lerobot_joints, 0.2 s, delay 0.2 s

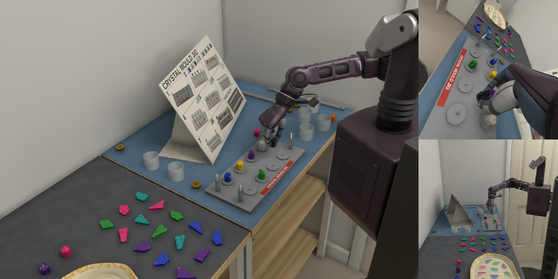R joints 94 35 -99 104 114 -51 -41, 434 8 78, 1 0 -100, -17 99 0, 7, tips 13 26 104, 13 54 105, 6 38 53, -8 36 47, -18 35 43. Torso joints 615. Base. Camera -375 555 759, 76 -32 -57, -42 -90 -6
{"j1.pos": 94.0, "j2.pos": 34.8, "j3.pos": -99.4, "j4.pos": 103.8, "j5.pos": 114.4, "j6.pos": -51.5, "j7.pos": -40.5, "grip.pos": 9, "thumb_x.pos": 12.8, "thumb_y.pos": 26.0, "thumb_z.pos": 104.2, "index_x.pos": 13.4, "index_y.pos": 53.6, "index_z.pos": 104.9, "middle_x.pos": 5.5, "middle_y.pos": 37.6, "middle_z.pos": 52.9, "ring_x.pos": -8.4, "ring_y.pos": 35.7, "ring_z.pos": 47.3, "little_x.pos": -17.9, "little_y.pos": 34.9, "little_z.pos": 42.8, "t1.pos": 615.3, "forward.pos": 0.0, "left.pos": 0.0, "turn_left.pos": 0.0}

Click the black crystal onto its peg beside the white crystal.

{"j1.pos": 90.8, "j2.pos": 40.8, "j3.pos": -100.1, "j4.pos": 106.8, "j5.pos": 112.7, "j6.pos": -51.5, "j7.pos": -44.1, "grip.pos": 0, "thumb_x.pos": 13.8, "thumb_y.pos": 35.4, "thumb_z.pos": 101.7, "index_x.pos": 14.2, "index_y.pos": 44.6, "index_z.pos": 102.5, "middle_x.pos": 5.5, "middle_y.pos": 37.7, "middle_z.pos": 52.8, "ring_x.pos": -8.6, "ring_y.pos": 36.1, "ring_z.pos": 47.7, "little_x.pos": -17.6, "little_y.pos": 34.9, "little_z.pos": 42.8, "t1.pos": 615.4, "forward.pos": 0.0, "left.pos": 0.0, "turn_left.pos": 0.0}
